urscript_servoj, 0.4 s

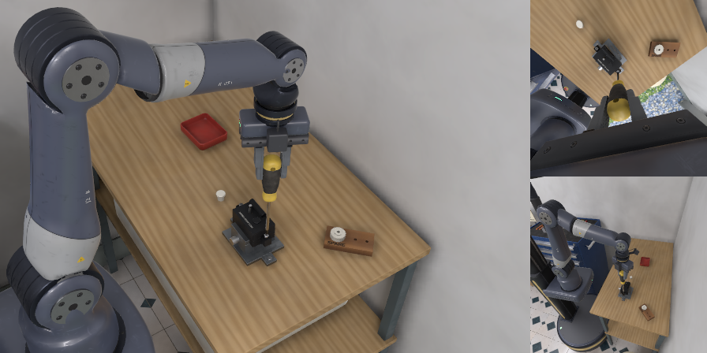R joints 1 19 87 -2 77 120, 458 -17 243, -4 -4 -100, 86 -51 -1, 31. Torso joints 455. Base. Camera -57 -607 997, 46 54 -70, 78 -62 4
servoj([0.0211, 0.3304, 1.5112, -0.0404, 1.3361, 2.0903])
rq_move(183)
set_torso([0.455])
set_base([0.000, 0.000, 0.0000])

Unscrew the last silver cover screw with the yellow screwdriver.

servoj([0.0215, 0.3422, 1.5229, -0.0389, 1.3179, 2.1924])
rq_move(205)
set_base([0.000, 0.000, -0.0005])
